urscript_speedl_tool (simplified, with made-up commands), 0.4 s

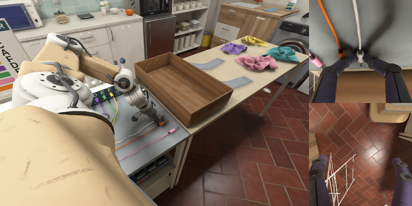R 496 337 -185, 0 100 0, -57 0 82, 126, tips 0 -74 146, 0 74 147. L 13 572 477, 37 89 26, -57 0 82, 6, tips 0 11 145, 0 -11 145. Base. Head 55 44. Camera 589, 0 70 72, 100 0 0

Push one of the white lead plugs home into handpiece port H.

right: speedl(in_tool([0.000, 0.001, 0.000, 0.00, 0.00, 0.00]), a=5)
right: rq_move(0)
right: set_thumb([0.000, 0.000, 0.000])
right: set_index([0.000, 0.000, 0.000])
left: speedl(in_tool([-0.032, 0.026, -0.079, -0.23, 0.00, -0.44]), a=5)
left: rq_move(255)
left: set_thumb([0.000, 0.028, 0.016])
left: set_index([0.000, -0.035, 0.023])
set_base([0.000, 0.000, 0.000])
set_head([0.00, 0.00])
